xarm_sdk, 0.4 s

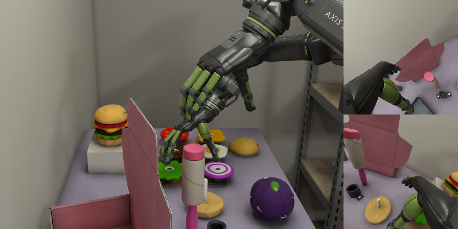R 490 -158 107, 8 42 -90, 100 -1 8, 96, tips 15 -19 119, 21 111 121, 4 112 122, -13 112 119, -28 108 99. L 533 113 351, 0 0 -100, -100 0 0, 96, tips 15 12 123, 21 -106 124, 4 -106 125, -13 -107 122, -28 -104 102. Base. Camera 793 759 611, -24 -90 -37, -97 26 1
right.set_servo_cartesian([490.3, -158.1, 107.3, 174.7, -24.8, 91.8])
right.set_gripper_position(850)
right.move_thumb(15.0, -18.8, 119.5)
right.move_index(21.1, 110.7, 121.4)
right.move_middle(4.1, 111.8, 122.2)
right.move_ring(-12.5, 111.6, 118.9)
right.move_little(-28.2, 108.5, 99.0)
left.set_servo_cartesian([533.0, 113.4, 350.8, 179.8, 0.0, -89.9])
left.set_gripper_position(850)
left.move_thumb(15.1, 12.0, 123.1)
left.move_index(21.1, -105.7, 124.2)
left.move_middle(4.0, -106.2, 125.3)
left.move_ring(-12.5, -106.9, 121.5)
left.move_little(-28.1, -104.4, 102.2)
base.move(0.0, 0.0, 0.0)

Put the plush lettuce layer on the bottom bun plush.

right.set_servo_cartesian([511.9, -223.8, 92.7, 178.6, -7.4, 90.1])
right.move_thumb(15.0, -12.5, 121.3)
right.move_index(21.1, 106.9, 122.8)
right.move_middle(4.1, 110.0, 123.6)
right.move_ring(-12.6, 111.1, 119.1)
right.move_little(-28.2, 109.3, 98.6)
left.set_servo_cartesian([532.8, 113.4, 350.8, 179.8, 0.0, -89.9])
